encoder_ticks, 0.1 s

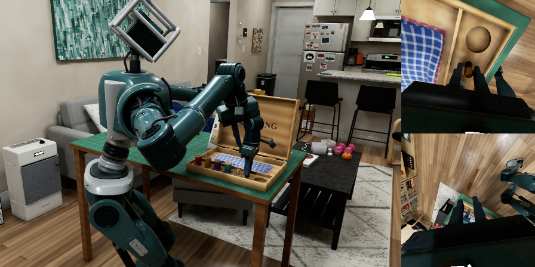R joints 121 93 -88 132 -74 97 -47, 321 -342 299, 30 13 -94, -95 5 -30, 22. L joints 84 3 -100 70 -90 80 27, 482 -31 51, -4 2 -100, -63 -78 1, 26. Torso joints 364. Base. Camera -38 -1190 594, 25 92 -29, 97 -25 3
3428,3111,1045,3546,1203,3152,1517,22,3001,2086,909,2839,1019,2958,2360,26,364,0,0,2048

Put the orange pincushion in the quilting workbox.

3428,3111,1045,3546,1203,3152,1517,22,3009,2089,915,2845,1024,2965,2362,32,365,0,0,2048
